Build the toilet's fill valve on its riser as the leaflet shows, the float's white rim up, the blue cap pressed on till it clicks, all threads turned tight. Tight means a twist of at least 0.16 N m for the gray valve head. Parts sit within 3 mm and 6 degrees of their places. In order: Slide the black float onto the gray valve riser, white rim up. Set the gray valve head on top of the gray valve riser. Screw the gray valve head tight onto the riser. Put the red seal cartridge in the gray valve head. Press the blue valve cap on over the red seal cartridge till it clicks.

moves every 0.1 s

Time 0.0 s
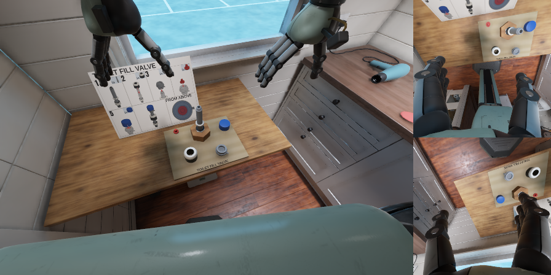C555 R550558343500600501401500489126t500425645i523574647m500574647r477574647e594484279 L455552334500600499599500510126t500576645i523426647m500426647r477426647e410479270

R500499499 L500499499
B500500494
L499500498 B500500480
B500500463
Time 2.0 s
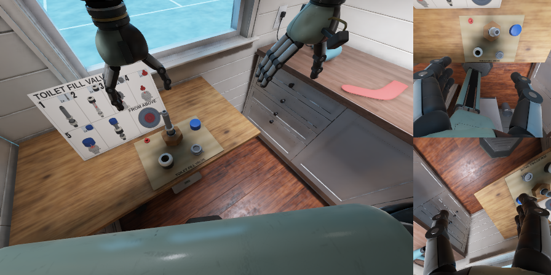C555 R550558343500600501401500489126t500425645i523574647m500574647r477574647e594484279 L455567330500600500585500553108t500564645i523438647m500438647r477438647e402485276

L499551487500459500500t500492500i500511500m500511500r500511500e478526519
L500551487500460500500t500494500i500511500m500511500r500511500e483526519
L500552486501459500500t500494500i500504500m500504500r500504500e485527520
L500552486501459500500t500493500i500504500m500504500r500504500e488528520
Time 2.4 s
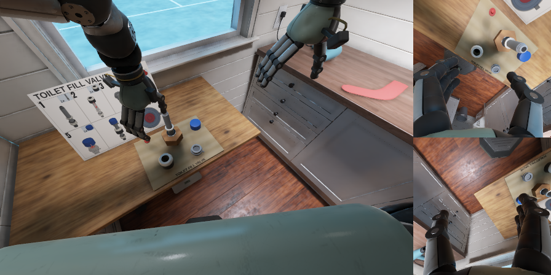C555 R550558343500600501401500489126t500425645i523574647m500574647r477574647e594484279 L455587326500600500545500589092t500558646i523449647m500449647r477449647e394497284

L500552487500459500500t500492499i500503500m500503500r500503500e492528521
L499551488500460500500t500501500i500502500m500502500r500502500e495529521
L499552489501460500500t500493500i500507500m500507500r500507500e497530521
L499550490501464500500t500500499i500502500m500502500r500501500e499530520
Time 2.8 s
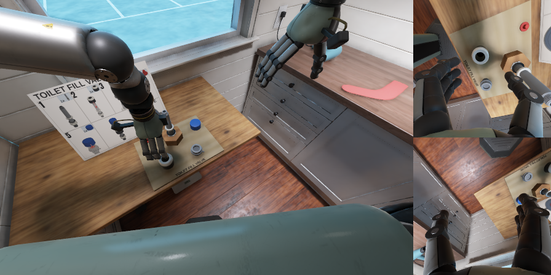C555 R550558343500600501401500489126t500425645i523574647m500574647r477574647e594484279 L455613320500600500478500598081t500552646i523453647m500453647r477453647e392510293

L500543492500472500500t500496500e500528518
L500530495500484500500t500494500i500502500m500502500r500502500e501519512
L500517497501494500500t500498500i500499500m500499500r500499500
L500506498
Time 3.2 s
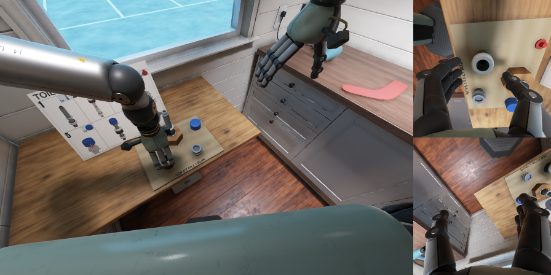C555 R550558342500600501401500489126t500425645i523574647m500574647r477574647e594483279 L455625319500600500458500591077t500548645i523454647m500454647r477453647e393518299

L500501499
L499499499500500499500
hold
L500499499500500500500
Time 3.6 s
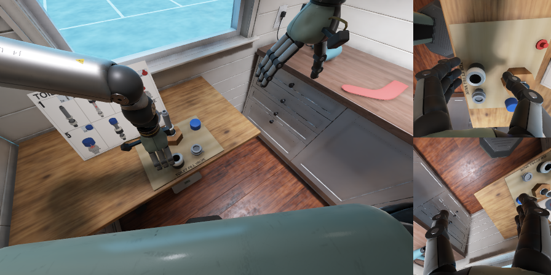C555 R550558343500600501401500489126t500425645i523574647m500574647r477574647e594483279 L455625319500600500458500591079t500549645i523453647m500453647r477452647e392519299

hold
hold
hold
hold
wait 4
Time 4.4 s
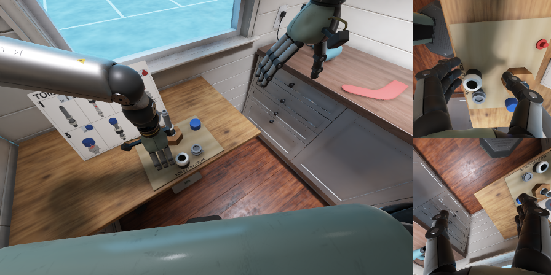C555 R550558343500600501401500489126t500425645i523574647m500574647r477574647e594483279 L455625319500600500458500591079t500549645i523453647m500453647r477452647e392519299

L503500500
L509500500
L518500500
L525500501
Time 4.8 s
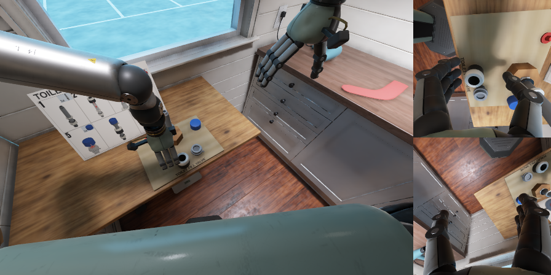C555 R550558343500600501401500489126t500425645i523574647m500574647r477574647e594483279 L461625319500600500458500591079t500549645i523453647m500453647r477452647e396519301

L529500501
L528499501
L520499501
L511500500e512498504
